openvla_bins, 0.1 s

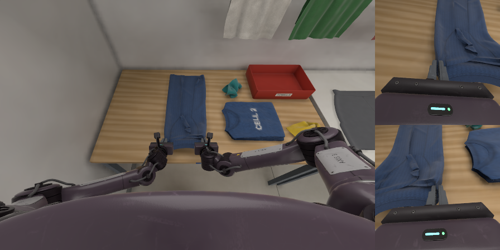R 89 86 808, 0 -29 96, 100 0 0, 6. L -125 86 809, 0 -29 96, 100 0 0, 5. Base. Head 0 58. Camera 820, 0 -53 -85

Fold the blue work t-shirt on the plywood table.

128 124 116 122 128 128 16 128 123 117 122 128 128 0 128 128 128 128 128
